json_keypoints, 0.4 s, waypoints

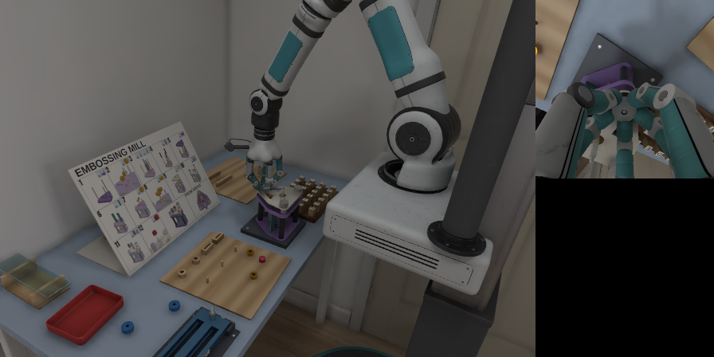R 478 -45 145, 0 0 -100, -27 -96 0, 20, tips 0 -18 147, 17 -5 146, 10 14 146, -11 15 146, -18 -6 146. Base. Camera -65 792 686, 47 -75 -46, -83 -55 5
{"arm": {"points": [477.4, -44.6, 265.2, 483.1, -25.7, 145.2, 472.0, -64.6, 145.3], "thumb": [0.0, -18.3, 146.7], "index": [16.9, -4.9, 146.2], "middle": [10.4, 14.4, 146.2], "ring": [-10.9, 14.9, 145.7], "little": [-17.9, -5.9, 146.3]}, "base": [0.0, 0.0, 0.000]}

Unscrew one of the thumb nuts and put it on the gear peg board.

{"arm": {"points": [476.7, -45.6, 265.5, 469.6, -34.4, 145.5, 483.6, -55.8, 145.4], "thumb": [0.0, -7.0, 141.0], "index": [2.6, -0.8, 137.7], "middle": [1.3, 2.3, 137.8], "ring": [-2.5, 3.8, 138.0], "little": [-3.2, -1.4, 138.2]}, "base": [-0.1, -0.1, 0.000]}
